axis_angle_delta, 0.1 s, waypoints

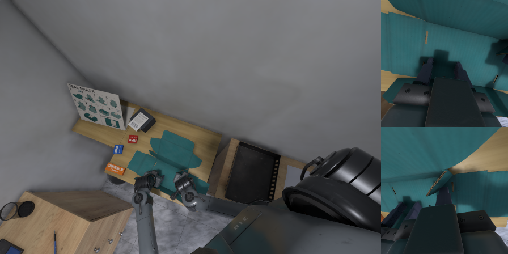R 279 -24 33, 25 -5 -97, -84 -50 -19, 0. L 374 86 18, 13 -22 -97, -87 -49 0, 55. Base. Head -37 69. Camera 205 -33 988, 29 -22 -93, -61 -80 0

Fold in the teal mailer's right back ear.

right position: 2.7 -0.5 -1.0; rotation: 0.16 0.98 -0.11 9.0; gripper: 0.0
left position: -0.2 -0.1 -0.5; rotation: -0.44 0.90 0.09 0.1
base: 0.0 0.0 0.0
